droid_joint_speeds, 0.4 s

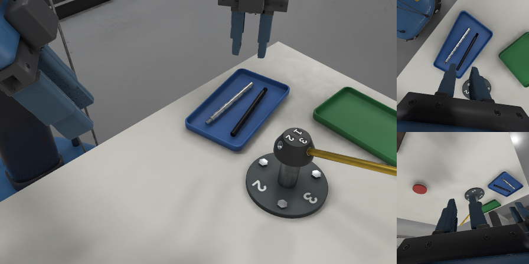R joints -6 25 87 22 -96 -48, 617 -79 228, 21 40 -89, -86 51 3, 26. L joints 2 19 84 0 -103 -55, 550 235 139, 0 0 -100, 79 61 0, 28. Torso joints 845. Camera 929 -185 498, -55 46 -70, 64 77 0

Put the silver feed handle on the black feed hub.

[0.10, -0.24, 0.00, 0.50, 0.48, -1.42, 0.72, 0.04, -0.28, -0.01, 0.01, 0.29, -1.02, 0.70, 0.000]
